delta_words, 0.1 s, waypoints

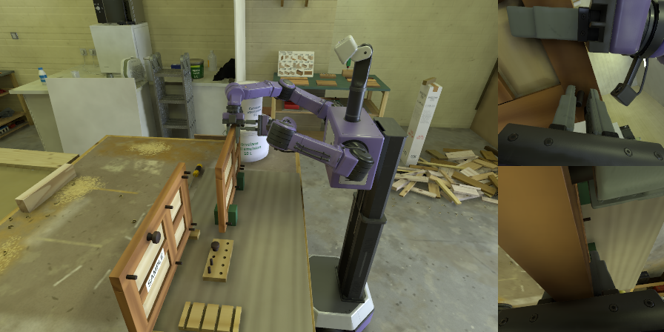R -72 582 1208, -4 93 -38, 100 0 -10, 28. L -30 552 1312, -100 0 10, 5 -87 50, 20. Base. Camera 866, 0 51 86, 100 0 0

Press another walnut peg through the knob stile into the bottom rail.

R left 3 down 13 near 2 tipnear 1 close 10 L left 3 down 1 tipaway 0 open 2 B500500500
